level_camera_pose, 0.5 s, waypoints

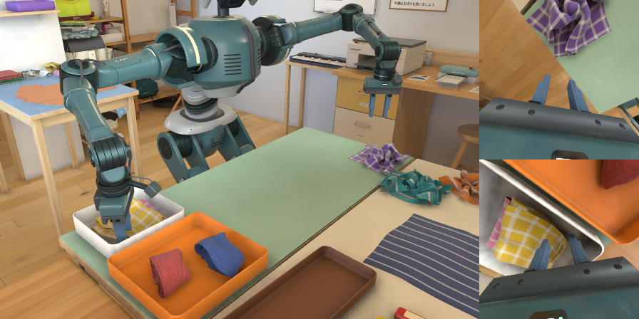R -264 533 753, -1 99 12, 5 12 -99, 38. L 467 446 1314, -1 100 0, -100 -1 7, 35. Base. Camera 565, 0 42 91, 100 1 0
R434633438499599512505512401038 L617612578499600500400499507035 B500500500

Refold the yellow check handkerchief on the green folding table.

R434622441499600502505502400038
